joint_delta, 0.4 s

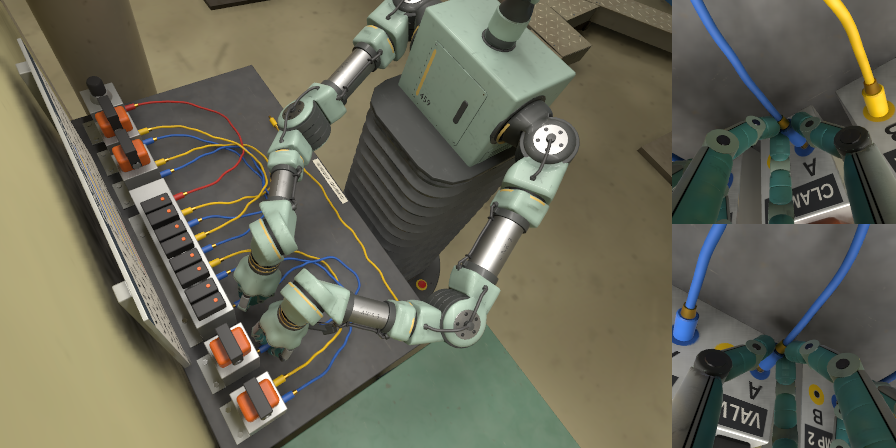R joints 69 -12 -64 48 75 -102 -10, 629 108 60, 28 5 -96, -8 100 3, 8, tips 0 -18 150, 8 5 147, -7 6 148. L joints 60 29 -55 81 87 -109 -20, 631 211 59, 28 -4 -96, 8 100 -2, 9, tips 0 16 150, 9 -8 149, -6 -8 148. Torso joints 414. Base. Camera 732 379 962, -36 -33 -87, -83 53 15

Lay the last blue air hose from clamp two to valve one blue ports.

R506491502470493518478492t500510496i497493497m501493498 L499496503493482514488491t500490496i498505498m501508498
